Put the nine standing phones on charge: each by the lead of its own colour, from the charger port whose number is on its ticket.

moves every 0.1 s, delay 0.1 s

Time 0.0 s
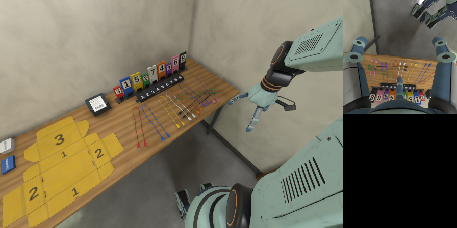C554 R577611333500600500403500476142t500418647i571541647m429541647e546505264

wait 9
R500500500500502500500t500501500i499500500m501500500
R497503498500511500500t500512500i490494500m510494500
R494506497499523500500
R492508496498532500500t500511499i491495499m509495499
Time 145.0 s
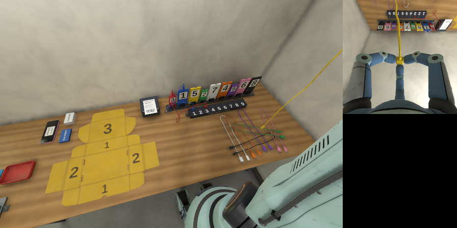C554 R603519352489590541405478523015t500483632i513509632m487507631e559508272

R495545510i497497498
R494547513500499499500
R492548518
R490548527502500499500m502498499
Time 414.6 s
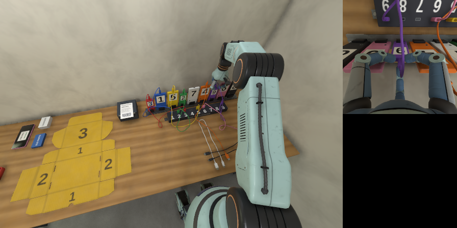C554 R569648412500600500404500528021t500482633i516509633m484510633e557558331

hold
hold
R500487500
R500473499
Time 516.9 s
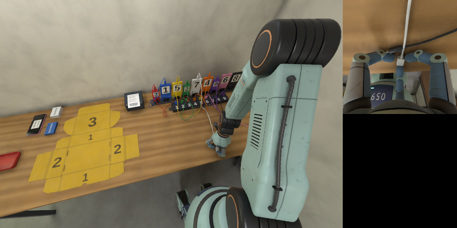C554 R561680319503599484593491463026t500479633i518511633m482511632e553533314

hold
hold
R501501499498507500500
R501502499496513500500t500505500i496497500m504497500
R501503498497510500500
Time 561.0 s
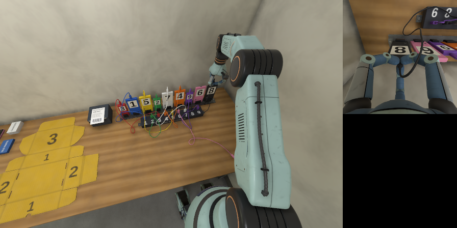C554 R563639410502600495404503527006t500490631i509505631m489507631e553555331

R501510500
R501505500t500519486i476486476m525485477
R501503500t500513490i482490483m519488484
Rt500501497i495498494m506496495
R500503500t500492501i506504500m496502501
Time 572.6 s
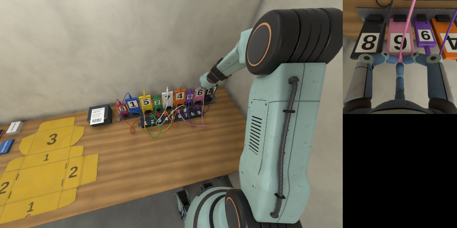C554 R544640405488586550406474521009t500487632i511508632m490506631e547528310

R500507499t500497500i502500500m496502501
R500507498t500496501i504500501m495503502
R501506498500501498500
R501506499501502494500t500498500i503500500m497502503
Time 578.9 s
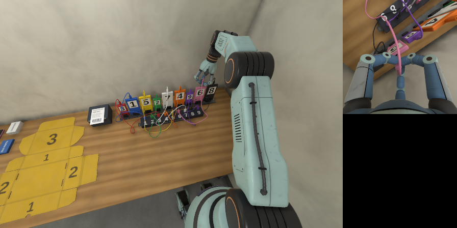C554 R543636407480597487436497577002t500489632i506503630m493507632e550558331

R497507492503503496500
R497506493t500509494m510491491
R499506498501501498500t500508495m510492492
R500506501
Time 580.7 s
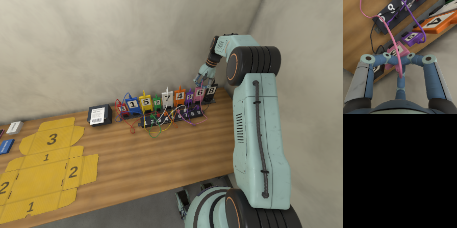C554 R542640405476597492440491579000t500490631i506502630m495507631e551552329

R500504502
R500507501500500502500
R500509501
R500511501
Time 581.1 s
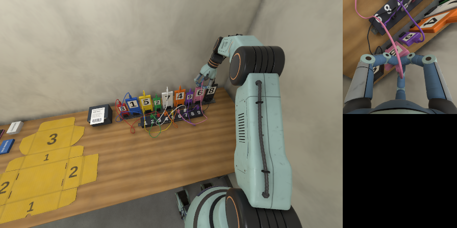C554 R542640406472596493441489580000t500491630i506502630m495507630e552552329

hold
Ri482490483m518485482
hold
hold
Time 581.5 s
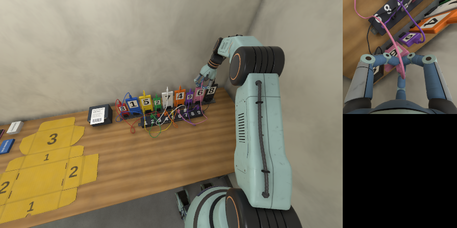C554 R542641406472596493441488580000t500491629i506502629m496508630e552552329

R500504501500500500500
R500499501
R500498501501501500500
R500498502501503500500
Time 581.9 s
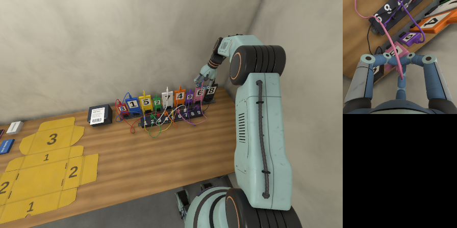C554 R542640405473596494441488580000t500491630i506502630m497508630e552551328

R499498502502504500500
R499498502503505500500
R499499502502504500500
hold
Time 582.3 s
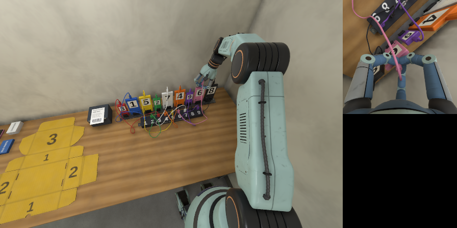C554 R541640406473596499447486584000t500491630i506502630m497508630e551548327

R500500502
hold
R500500502500500499500
R499501502500502497500
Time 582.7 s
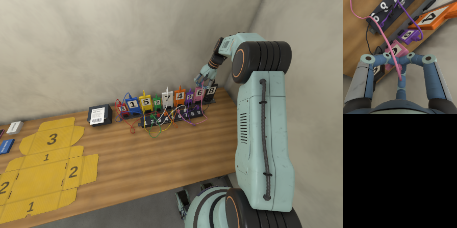C554 R542640406473596499447486584000t500491630i506502630m497508630e551548326

R499501503500505495500
R499501503499507495500
R499502503499507495500
hold
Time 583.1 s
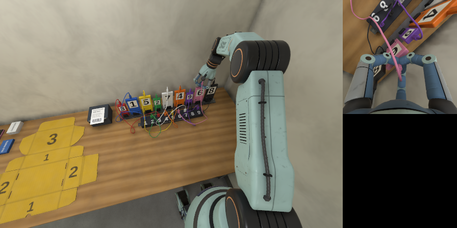C554 R542640406479598499453490588000t500491630i506501630m497508630e549547326

hold
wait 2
R500502503
R500503504500500499500t500516489i481492482m515484481
hold
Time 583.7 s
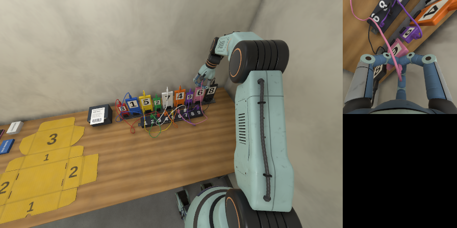C554 R542640406481598500455491589000t500491630i506501630m498508630e549548326

R500504504
hold
R500504504
R500504504
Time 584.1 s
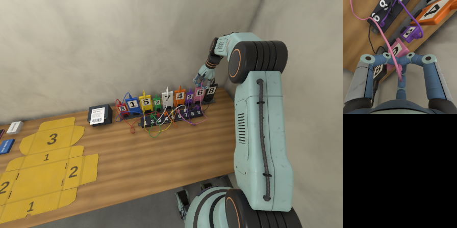C554 R542640406482598500455492589000t500491630i506501630m497508630e549548327

R500505504
hold
hold
R500504504
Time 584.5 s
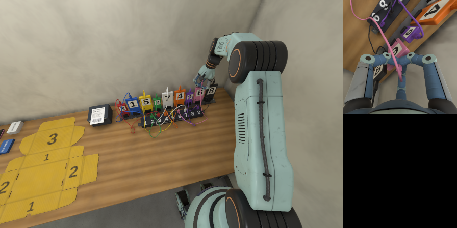C554 R542640406482598500455492589000t500491630i506501629m498508630e549548327

R500503505
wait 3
R499504505
hold
R500505506
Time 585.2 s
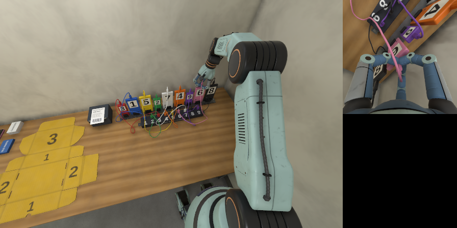C554 R542640407482598500455492589000t500490630i506501629m498508630e549548327

Ri481492483m514483481
Rt500516490m516485481
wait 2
R500504505
hold
R500503505
hold
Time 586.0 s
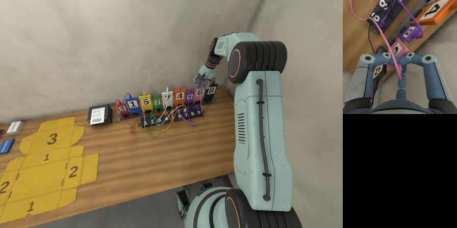C554 R542640407482598500455492589000t500490630i506501629m499508630e549548327

R500502505
hold
hold
hold
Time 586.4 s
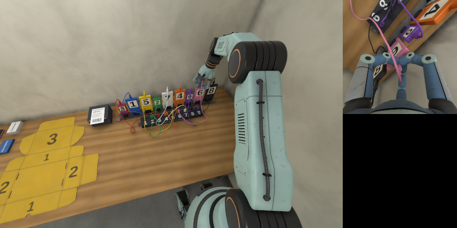C554 R542640406482598499455492589000t500490630i506500629m500508630e549548327

R500502503502500499500
R500502502503500498500
R499502502503500497500
R499503501502499497500
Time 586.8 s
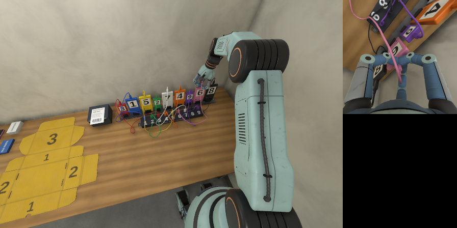C554 R542640406484599502455491589000t500491630i506500629m500509630e548546325

R500504501
R500505502t500516490i481492482
R501506502t500496503i501504503m496494502
Rt500503499i493499497m503490496
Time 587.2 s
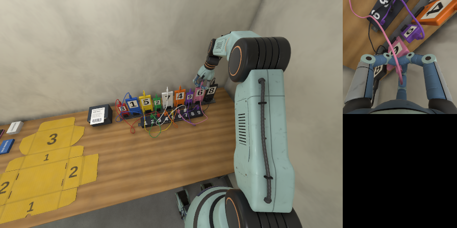C554 R542641406486599503454490588000t500492629i506500629m501508630e548545325

R501506502t500509494i485495489m510485487
Rt500515489i479492481m516483479
hold
Rt500515490
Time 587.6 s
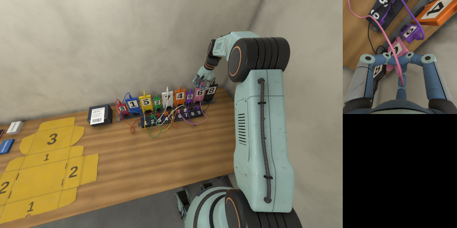C554 R541641406486599504454490588000t500491630i506499630m502507630e548545325

Rt500498502i499504502m496494501
R501501502500500500500t500503499i492500496m503490495
R500499502i494500497m501493495
R500499501t500501500i498502499m497499499
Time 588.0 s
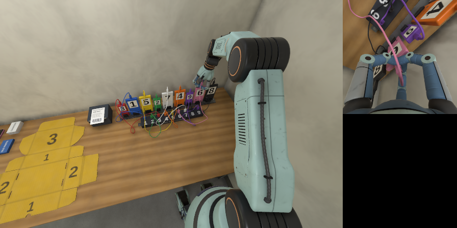C554 R541641406486599504454490588000t500490630i506499630m501507631e547545325

R501499501t500498501i502503501m494501501
Rt500494501i507507501m490503501
R502499500500498500500t500495502i506507502m491502501
R503498500500493499500m493501501
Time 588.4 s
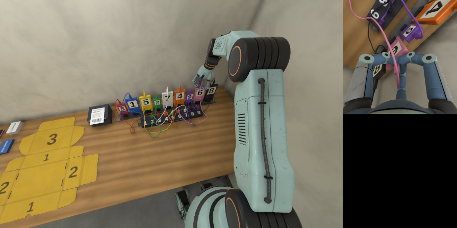C554 R541640406486599504454490588007t500486631i510503631m493509632e548545324

R503497500500488497500t500498501i502503501m495498500
R502497500501483496500m497498501
R501497499501479496500t500500501m498498500
R501496499501476496500t500501500
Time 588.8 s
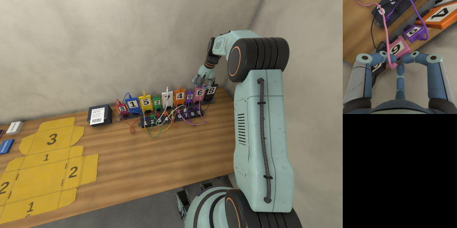C554 R543639406490599502436492577014t500484633i513507632m487508632e547545324

R500497500501474495500
R500497500501472495500
R500497500500473495500
R500497500500479496500
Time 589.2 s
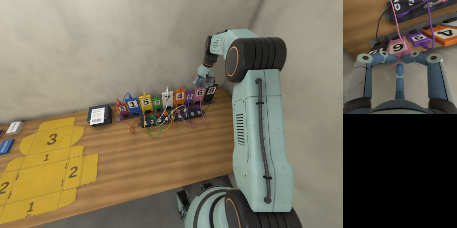C554 R543638406496600500411497546014t500484633i513507632m487508632e545545324

R500498500500485497500t500505500i496498500m504498500
R500499500500492498500
R500500500500497499500t500505500i496498500m504497500
Rt500505500i496498500m504497500
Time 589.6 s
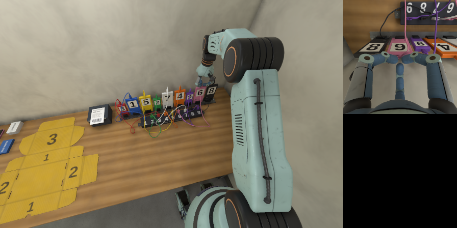C554 R543637406501600500404501528007t500489633i510506632m490506633e544545324

Rt500505500i496498500m504497500
Rt500505500i496498500m504498500
Rt500505500i496497500m505498500
R500501500t500506499i495497499m505497499
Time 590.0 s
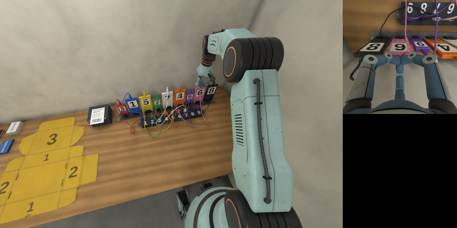C554 R543637406501600500404501528000t500493634i507504634m493504634e544545324

Rt500507499i494496499m506496499
Rt500506498i493496498m507496498
R500502500t500504497i496497496m505497496
Rt500507495i492494493m508494493
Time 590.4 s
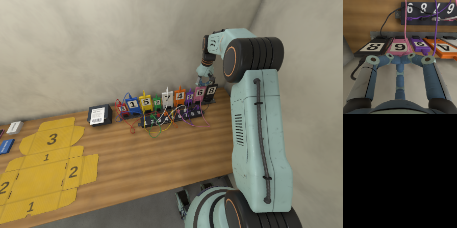C554 R543637406501600500404501528000t500495635i506505636m494505636e544545324

Rt500509493i489493490m511493490
Rt500510494i488492491m512492491
Rt500510494
hold
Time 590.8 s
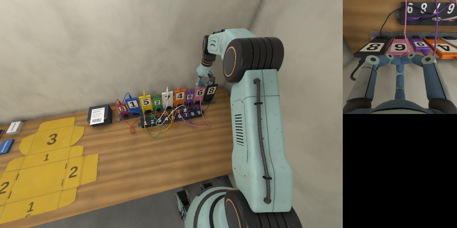C554 R543637406501600500404501528000t500496635i506505635m494505635e544545325

Rt500509494i489492491
R500500500i490493492m511493491
R500499500t500508494
R500498500m510493492
R500497500
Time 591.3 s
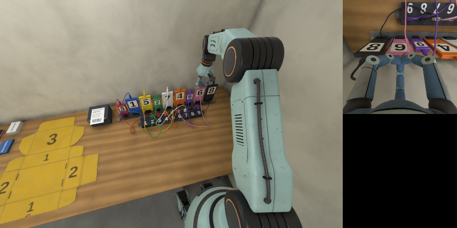C554 R543637405501600500404501528000t500496635i506505635m494505635e544545324

R500495500
R500494500500501500500i491493492
R500493501501505500500
R501493501502511499500t500508495i491493493
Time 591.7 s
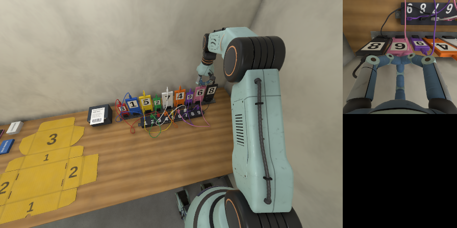C554 R543635406501600500404501529000t500496635i506505635m494505636e544544324

R502494501503519498500t500502496i495496494m505496494
R502495502504525497500t500493498i504501497m496501496
R502496502505528497500t500487499i509504497m491504497
R502497502506529498500t500488500i510505499m491505499
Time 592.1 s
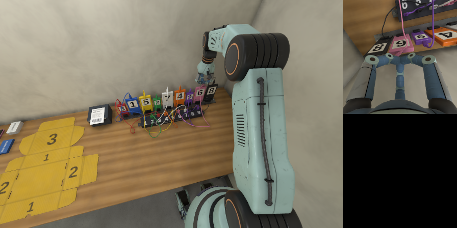C554 R544632406505600505421501561005t500489633i509505632m491505632e543541322

R503496502507530499500i507504500
R503497502506529500500t500497499
R502498502506525500500
R502498502505520500500
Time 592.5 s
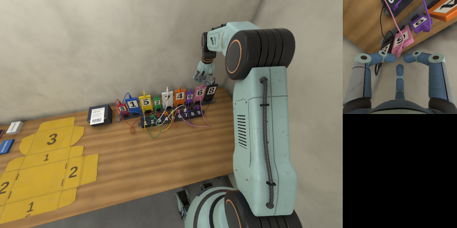C554 R545631408509599511449495586020t500482633i516509632m484509633e543539319

R501498501503512500500
hold
hold
R500503500504503492500
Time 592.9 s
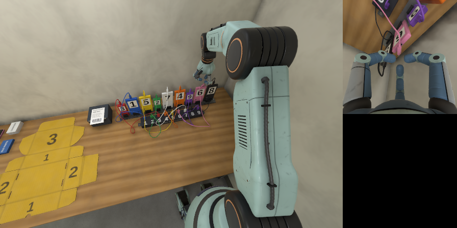C554 R546630408511598514462491592020t500482632i516509632m484509633e542538319

R500505499508505484500
R498505499511505481500
R498505500514504482500
R500506500516502485500
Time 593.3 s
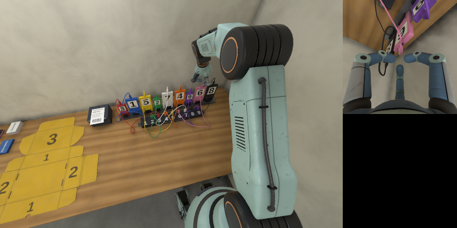C554 R546632408532591524466487593020t500482632i516509632m484509633e536536316

R500507499517500488500
R500506499516498492500
R500505500514497495500
R500503500509498498500
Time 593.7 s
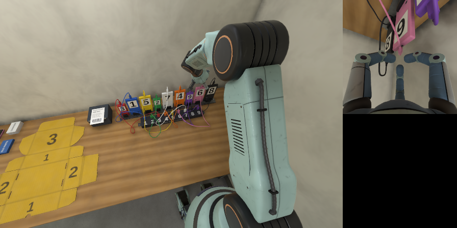C554 R547635408545576547462469587020t500482632i516509632m484509633e533533313

R500501500
hold
hold
R500503500
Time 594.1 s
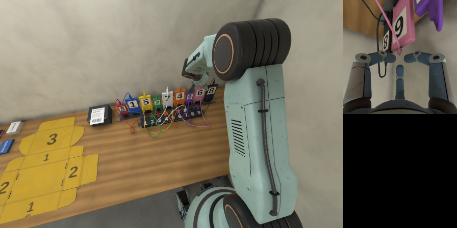C554 R546635408545574549461467586020t500482632i516509632m484509633e533533313

R500505500
R501506500500499500500
R501507500
R501507500
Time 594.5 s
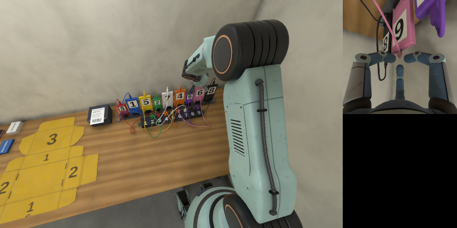C554 R547637409545574550460466585020t500482632i516509632m484509633e532534314

R500506500
R500503500
hold
Rt500505500i496498500m505497499
hold
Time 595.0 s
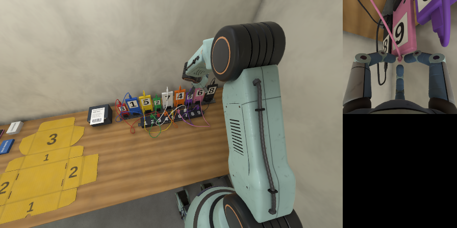C554 R547639409545574550460467586019t500483632i515509632m485509633e532535315

R500501500i496497500
Rt500499501i500499500m500499500
Rt500501499i497498498m503498498
Rt500502499i495497497m505497497
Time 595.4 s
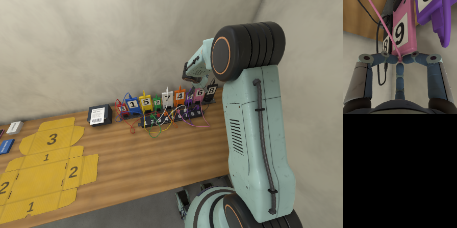C554 R547639408545574550460467586011t500486632i512507632m488506632e532535315

Ri495497497
Rm503499499
Ri497498498m501500500
R500501500t500502499i497497498
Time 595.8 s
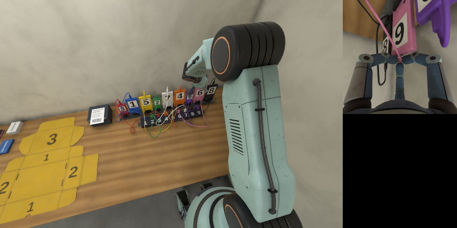C554 R547639409545574550460466585008t500487632i511507632m491505631e532535315

Ri496496497m502499500
Rt500502499m502499499
hold
hold
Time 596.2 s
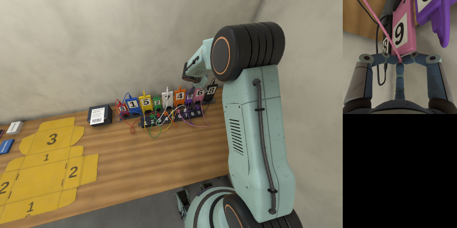C554 R547639409545574550460466585008t500488631i511507632m491505631e532535315

R500496500
R501491498
R502488492t500502499m501499500
R504488485m500500501
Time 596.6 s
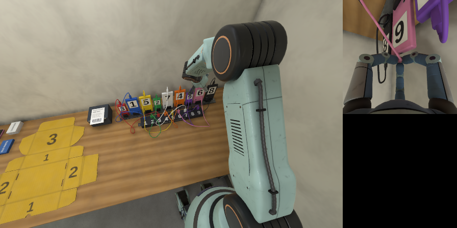C554 R547637408545574550460467585007t500488631i511506632m492505630e533533313

R506488477499499500500
R510491470497497501500i497497497
R515500467493492503500m500499500
R521509468490486505500
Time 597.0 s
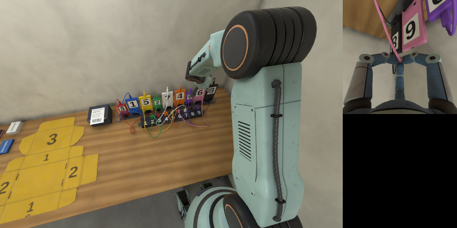C554 R551633395540578549456470584007t500488631i511506632m492505631e537524304

R524517470489482507500i496496497m501499500
R526523471489479509500t500503499i495496496m502499499
R527525473494478509500
R527525473499479508500
